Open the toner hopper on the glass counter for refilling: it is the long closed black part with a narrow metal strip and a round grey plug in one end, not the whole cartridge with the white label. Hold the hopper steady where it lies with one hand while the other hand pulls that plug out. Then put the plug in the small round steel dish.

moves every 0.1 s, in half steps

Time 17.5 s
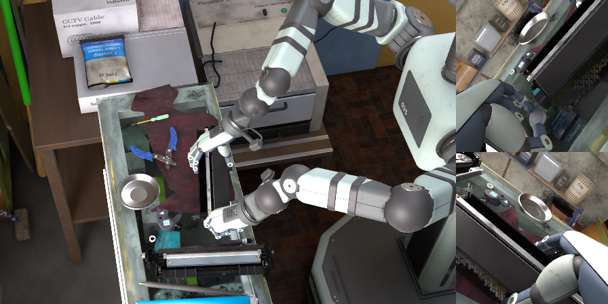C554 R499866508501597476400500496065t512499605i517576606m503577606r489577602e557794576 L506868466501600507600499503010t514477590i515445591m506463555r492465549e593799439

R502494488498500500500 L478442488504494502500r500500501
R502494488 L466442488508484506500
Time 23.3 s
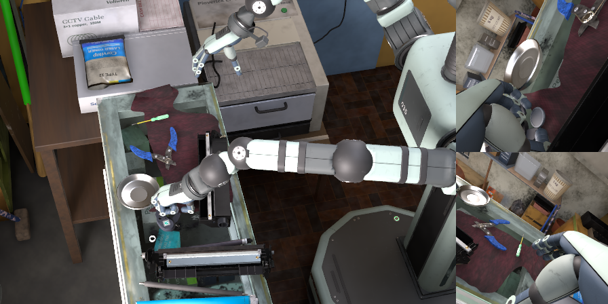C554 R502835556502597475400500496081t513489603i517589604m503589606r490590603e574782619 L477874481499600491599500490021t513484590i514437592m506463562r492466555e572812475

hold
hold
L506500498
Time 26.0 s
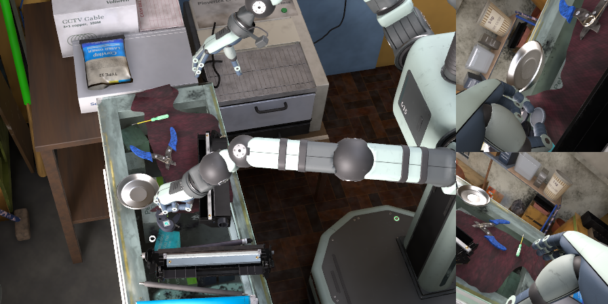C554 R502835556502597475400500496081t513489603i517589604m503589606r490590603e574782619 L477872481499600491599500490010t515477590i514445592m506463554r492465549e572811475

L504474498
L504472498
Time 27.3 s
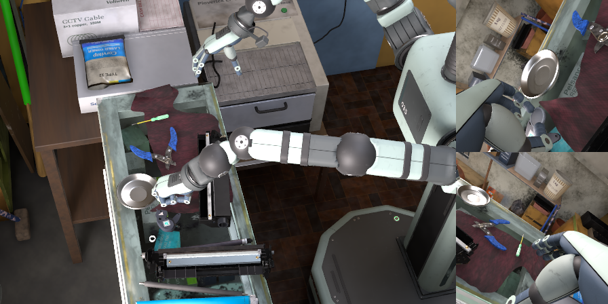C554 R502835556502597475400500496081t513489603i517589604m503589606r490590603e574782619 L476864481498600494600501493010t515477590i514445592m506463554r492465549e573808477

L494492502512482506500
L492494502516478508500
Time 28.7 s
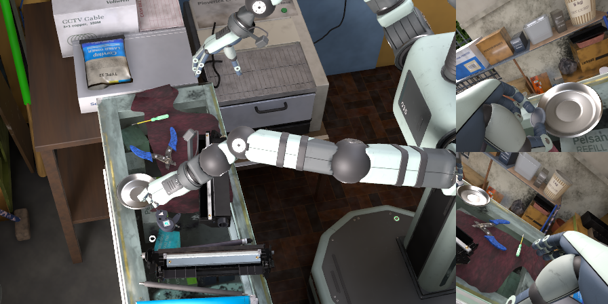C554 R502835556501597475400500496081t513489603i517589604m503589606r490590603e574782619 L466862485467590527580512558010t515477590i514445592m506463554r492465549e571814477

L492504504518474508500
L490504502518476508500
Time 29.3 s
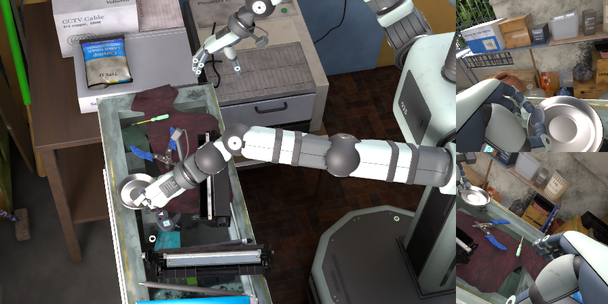C554 R502835556501597475400500496081t513489603i517589604m503589606r490590603e574782619 L461863486452582532563506577010t515477590i514445592m506463554r492465549e569823488

L494506502504496504500e500526518
L500508496500498500500e498512502
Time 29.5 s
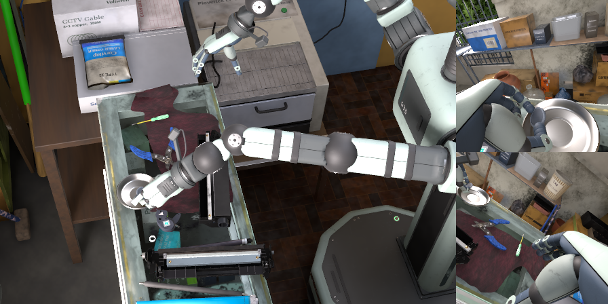C554 R502835557502597475400500496081t513489603i517589604m503589606r490590603e574782619 L459864487451581533562506578010t515477590i514445592m506463554r492465549e569826490

L506504494500498498500e500506500
Le500502500
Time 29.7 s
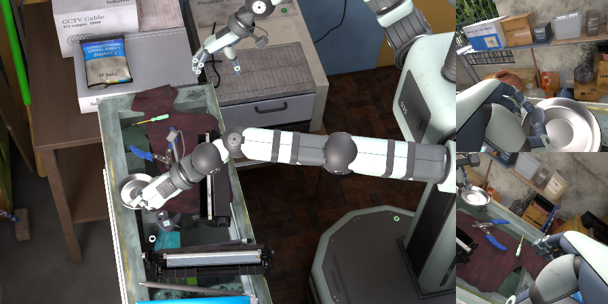C554 R502835556502597475400500496081t513489603i517589604m503589606r490590603e574782619 L459864487451581532562506578010t515477590i514445592m506463554r492465549e569826490

hold
hold
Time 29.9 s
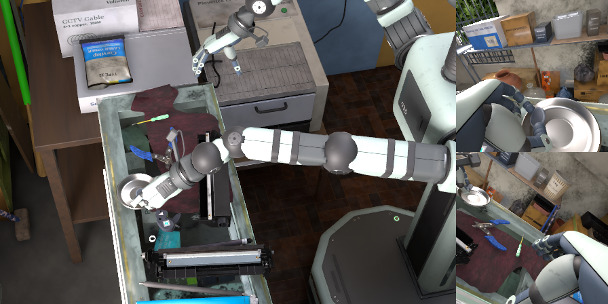C554 R502835556501597475400500496081t513489603i517589604m503589606r490590603e574782619 L459864487451581533562506579010t515477590i514445592m506463554r492465549e569826490

hold
L506512496
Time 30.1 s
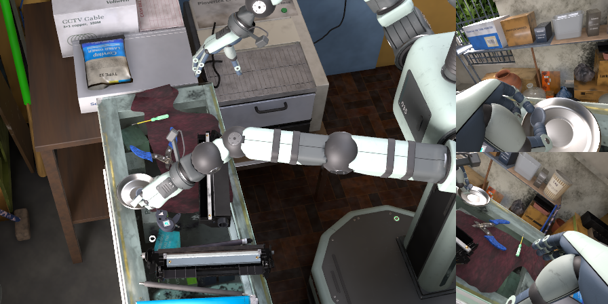C554 R502835557501597475400500496081t513489603i517589604m503589606r490590603e574782619 L459864487451581532562506578010t515477590i514445592m506463554r492465549e569826490

L506522496
L506524498
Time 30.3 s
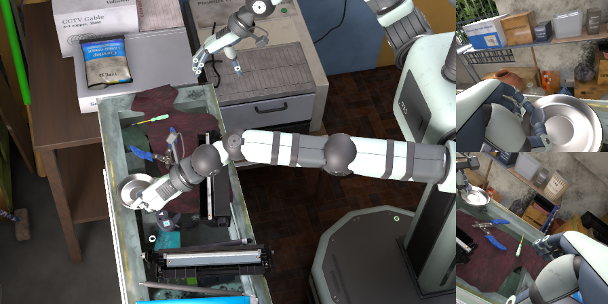C554 R502835557501597475400500496081t513489603i517589604m503589606r490590603e574782619 L459866487451581532562506578010t515477590i514445592m506463554r492465549e569828491

L506522496
L506518498e500510496
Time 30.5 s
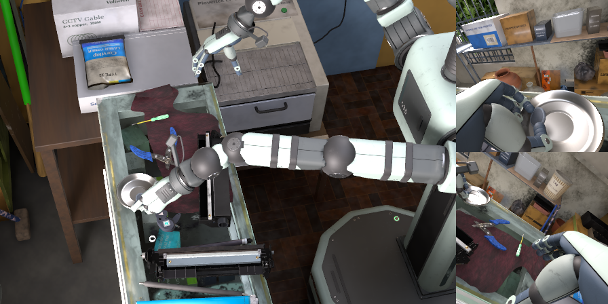C554 R502835556502597475400500496081t513489603i517589604m503589606r490590603e574782619 L458869486451581532562506578010t515477590i514445592m506463554r492465549e569830491

L508514498e498506496
Le502506498
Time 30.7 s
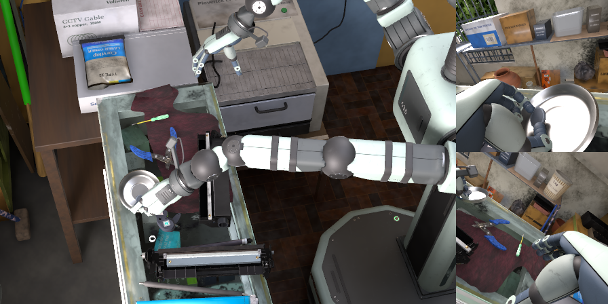C554 R502835557502597475400500496081t513489603i517589604m503589606r490590603e574783619 L458871487451581532562506578010t515477590i514445592m506463554r492465549e569830490

hold
hold
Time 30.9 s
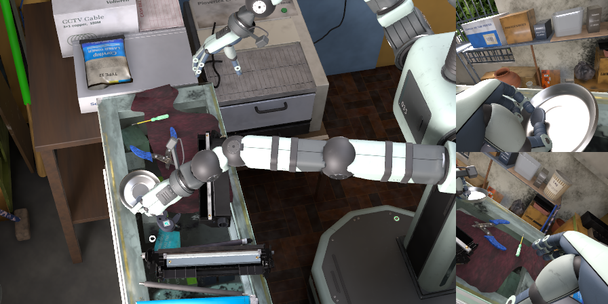C554 R502835557501597475400500496081t513489603i517589604m503589606r490590603e574782619 L458871487451581532562506578010t515477590i514445592m506463554r492465549e569830490

hold
L506498500494500502500e500496502
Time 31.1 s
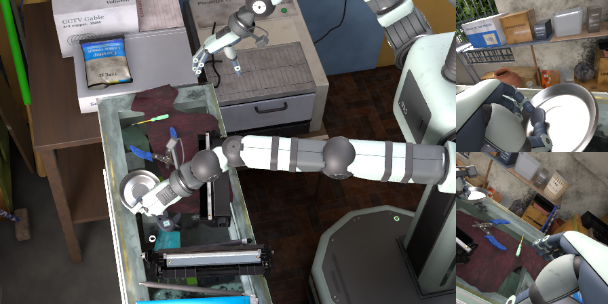C554 R502835557501597475400500496081t513489603i517589604m503589606r490590603e574782619 L458871487451581532562506578010t515477590i514445592m506463554r492465549e569830490

L506496502488502504500e500492504
L504494508486504508500
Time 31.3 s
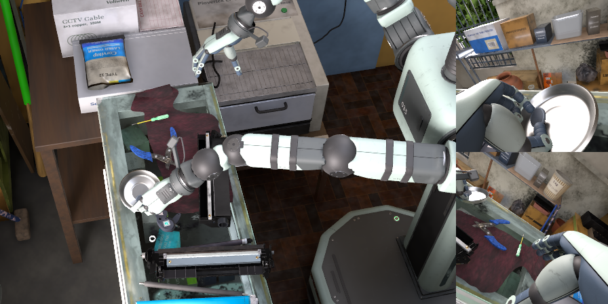C554 R502835556502597475400500496081t513489603i517589604m503589606r490590603e574783619 L458871487450582528562511577010t515477590i514445592m506463554r492465549e569829491

L500494512484504508500e500514516
L500496512486502506500
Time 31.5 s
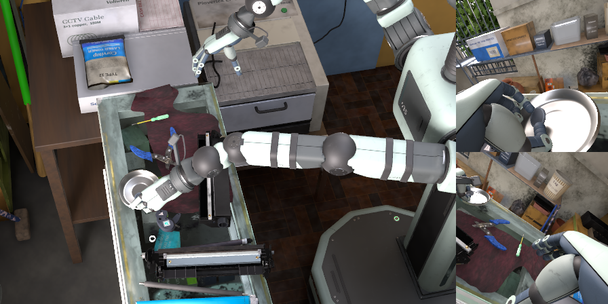C554 R502835556502597475400501496081t513489603i517589604m503589606r490590603e574783619 L457871488448582524563518576010t515477590i514445592m506463554r492465549e569829492

L502498510490502504500
L504498506
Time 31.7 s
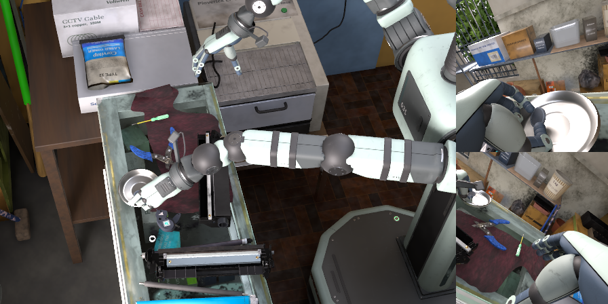C554 R502835557502597475400500496081t513489603i517589604m503589606r490590603e574783618 L457870490447582522563521575010t515477590i514445592m506463554r492465549e570832494

L506498500500500502500
hold
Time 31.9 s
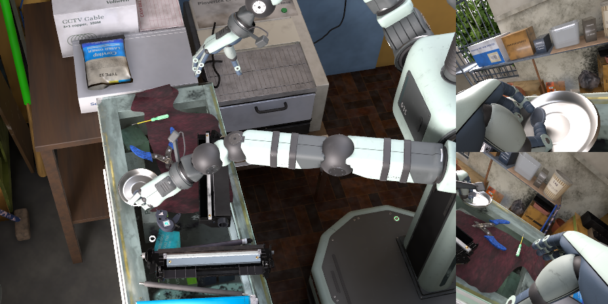C554 R502835556501597475400500496081t513489603i517589604m503589606r490590603e574783618 L456870490447582522563521575010t515477590i514445592m506463554r492465549e570833494

hold
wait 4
Lt500498500i501503499
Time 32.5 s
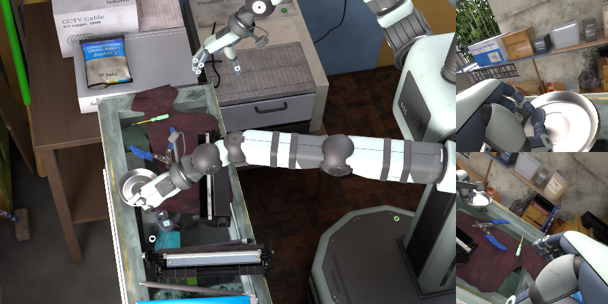C554 R502835557502597475400500496081t513489603i517589604m503589606r490590603e574783618 L456870490447582522563521575010t515477590i514445592m506463554r492465549e570833494

L508496498t499500500i500501500
Lt500501500i500499500
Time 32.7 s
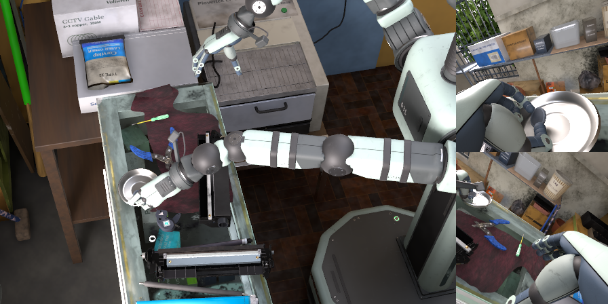C554 R502835557502597475400500496081t513489603i517589604m503589606r490590603e574783618 L456870490447582522563521575010t515477591i515445592m506463554r492465549e570833494

L508496498
L508496498t500502500i499498500
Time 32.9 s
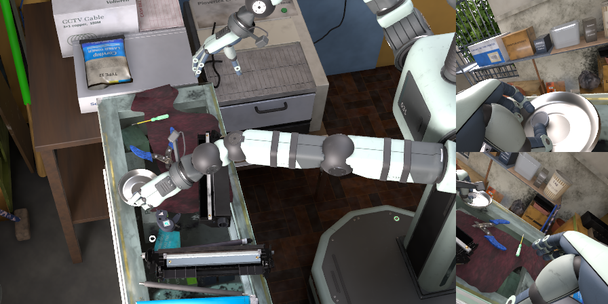C554 R502835557502597475400500496081t513489603i517589604m503589606r490590603e574783618 L456870490447582522563521575011t515478591i514445592m506463554r492465549e570833494

L506492496t500502500i500498500
L508484496t499505500i499495500
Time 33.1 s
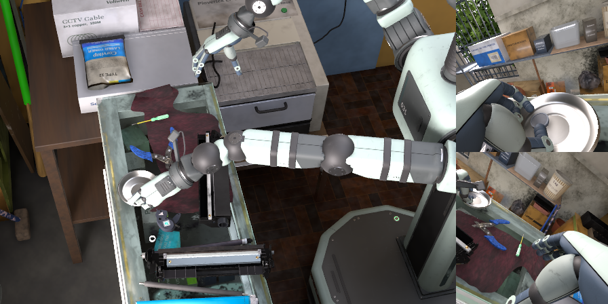C554 R502835557502597475400500496081t513489603i517589604m503589606r490590603e574783618 L456870490447582522563521575013t515479591i514444592m506463554r492465549e570833494

L510474498t499503500i499495500m500500502r500500501
L518458498i500496499m500501505r500501504
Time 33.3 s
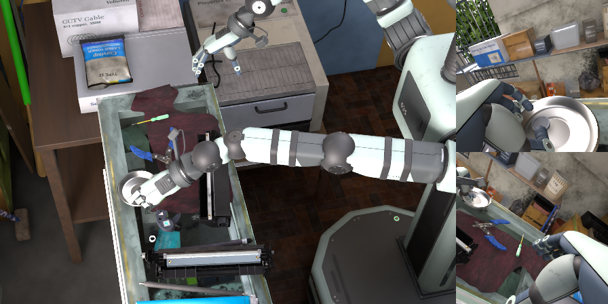C554 R502835556502597475400500496081t513489603i517589604m503589606r490590603e574783618 L456867490447582522563521575017t514482591i514440592m506463555r492465549e570830494

L528446496m500501506r500501505
L544434498i500500499m500500505
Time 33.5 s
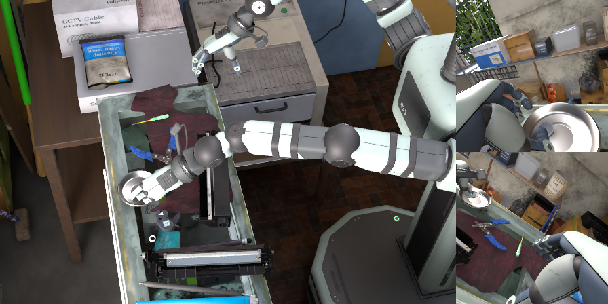C554 R502835557502597475400501496081t513489603i517589604m503589606r490590603e574783618 L458863490447582522563521575018t514482591i514439592m506464557r492466551e570819492

L558432497498502500500m500500503r500500503
L566438497
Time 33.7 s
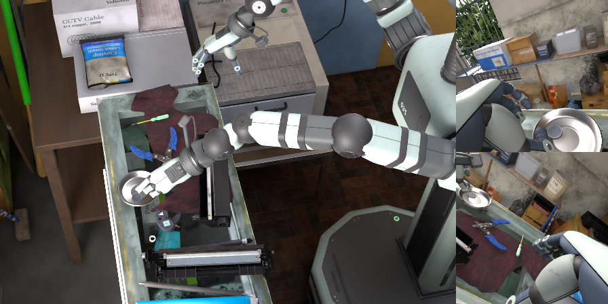C554 R502835556502597475400500496081t513489603i517589604m503589606r490590603e574783618 L464854489446581522563522575018t514482591i514439591m506464561r492466554e574805488

L570450497m500500501
L562464499r500500501
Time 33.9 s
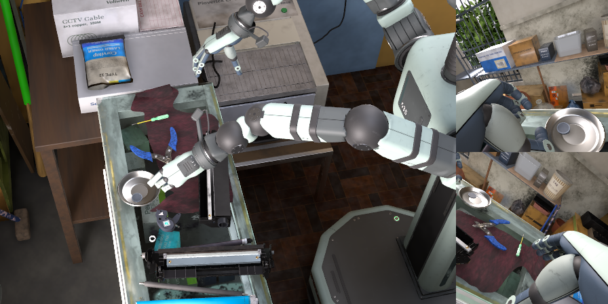C554 R502835556501597475400500496081t513489603i517589604m503589606r490590603e574783618 L471849489446581522563522575018t514482591i514439591m506464561r492466555e578795484

L552474497
L538484496
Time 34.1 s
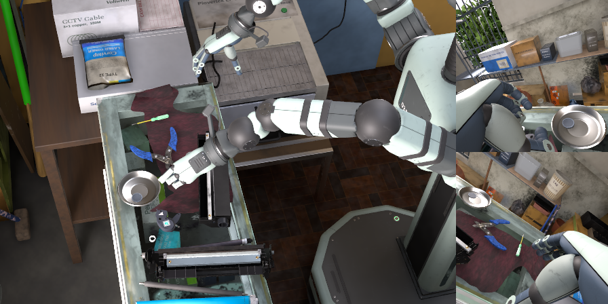C554 R502835557501597475400500496081t513489603i517589604m503589606r490590603e574783618 L476846489446582522563521575018t514482591i514439591m506464562r492466555e582789482

L524490496
L512494498
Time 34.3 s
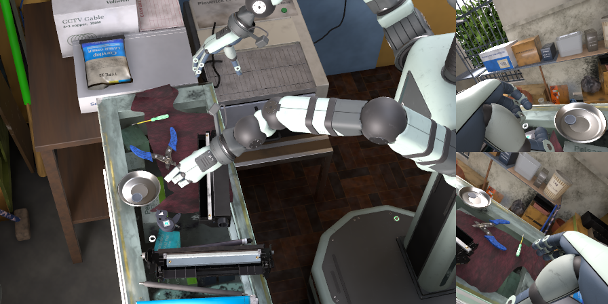C554 R502835556502597475400500496081t513489603i517589604m503589606r490590603e574783618 L479845489447582522563521575018t514482591i514439591m506464562r492466555e584787481

L506498498
hold
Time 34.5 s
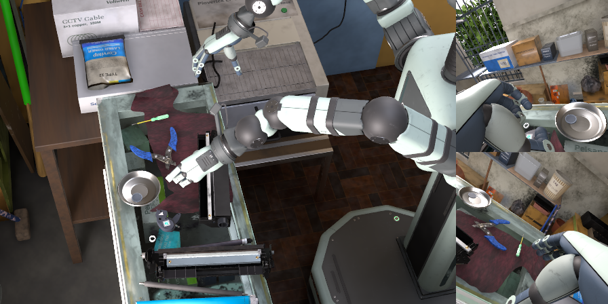C554 R502835556502597475400500496081t513489603i517589604m503589606r490590603e574783618 L479845489447582522563521575018t514482591i514439591m506464562r492466555e584786481

hold
hold
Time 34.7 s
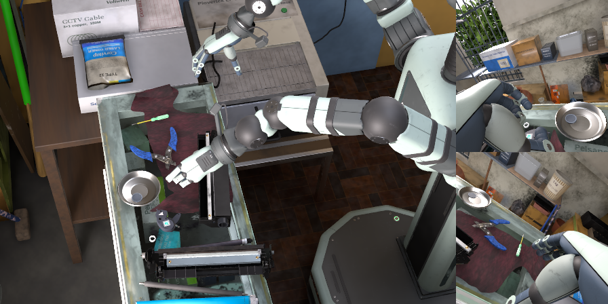C554 R502835556502597475400500496081t513489603i517589604m503589606r490590603e574783618 L479845489447582522563521575018t514482591i514439591m506464562r492466555e584786481

hold
hold
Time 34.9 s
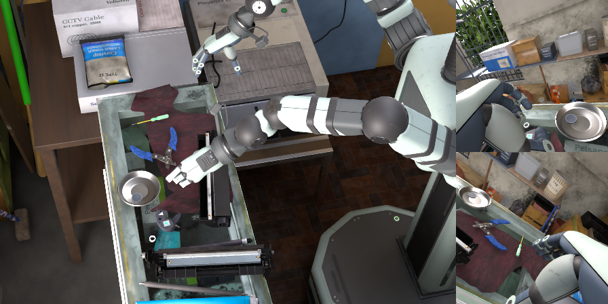C554 R502835556502597475400500496081t513489603i517589604m503589606r490590603e574783618 L479845489447582522563521575018t514482591i514439591m506464562r492466555e584786481

L502498498
hold
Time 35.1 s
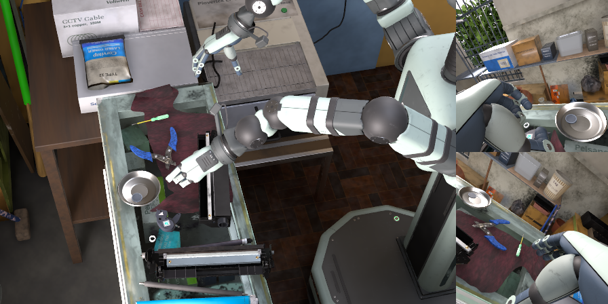C554 R502835556502597475400500496081t513489603i517589604m503589606r490590603e574783618 L479845489447582522563521575018t514482591i514439591m506464562r492466555e584786481

hold
hold
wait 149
done
